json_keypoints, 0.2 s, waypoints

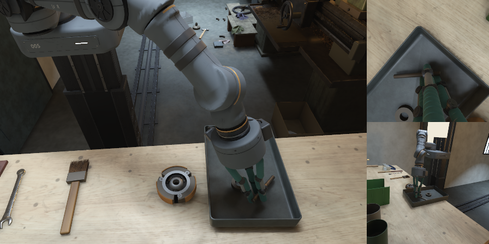R 523 542 33, 18 32 -93, 98 -17 13, 16. Camera 828 383 568, -73 -1 -68, 4 100 -5
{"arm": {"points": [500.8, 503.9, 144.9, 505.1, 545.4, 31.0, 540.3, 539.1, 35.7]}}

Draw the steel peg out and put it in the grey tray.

{"arm": {"points": [499.3, 503.9, 138.0, 496.2, 546.9, 23.0, 547.2, 537.7, 30.1]}}
